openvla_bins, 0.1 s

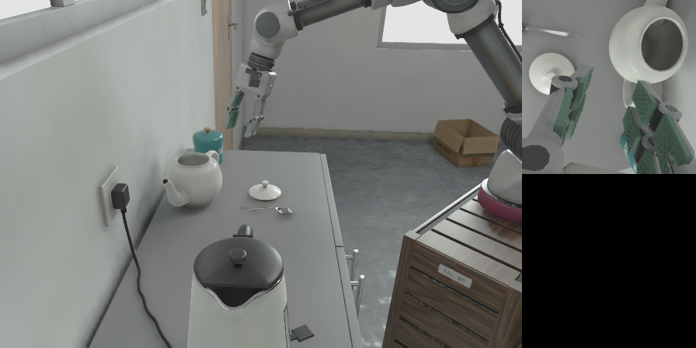R -49 -122 1104, -31 90 31, -89 -39 24, 45. Camera 585, 2 -89 -45

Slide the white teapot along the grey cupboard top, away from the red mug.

115 131 138 138 128 133 102
